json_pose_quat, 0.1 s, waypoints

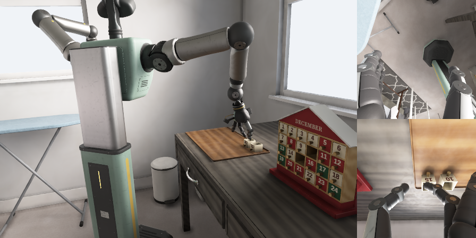R 303 -568 896, 17 -23 -96, 76 65 -2, 28, tips 0 -24 145, 23 101 130, 0 22 147, -23 102 129. L 360 430 1197, 0 0 -100, 0 -100 0, 126, tips 0 76 145, 23 -74 147, 0 -74 147, -23 -74 147. Base. Camera -940 -756 1303, 88 41 -24, 40 -91 -5
{"right": {"position": [0.303, -0.568, 0.896], "rotation": [0.126, 0.414, 0.899, -0.068], "gripper": 0.028, "thumb": [0.000, -0.024, 0.145], "index": [0.023, 0.101, 0.130], "middle": [0.000, 0.022, 0.147], "ring": [-0.023, 0.102, 0.129]}, "left": {"position": [0.360, 0.430, 1.197], "rotation": [0.000, 1.000, 0.000, -0.001], "gripper": 0.126, "thumb": [0.000, 0.076, 0.145], "index": [0.023, -0.074, 0.147], "middle": [0.000, -0.074, 0.147], "ring": [-0.023, -0.074, 0.147]}, "base": [0.000, 0.000, 0.000]}

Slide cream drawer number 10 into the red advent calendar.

{"right": {"position": [0.374, -0.545, 0.882], "rotation": [0.131, 0.409, 0.900, -0.071], "index": [0.023, 0.103, 0.129], "ring": [-0.023, 0.102, 0.130]}, "left": {"position": [0.359, 0.430, 1.197]}}
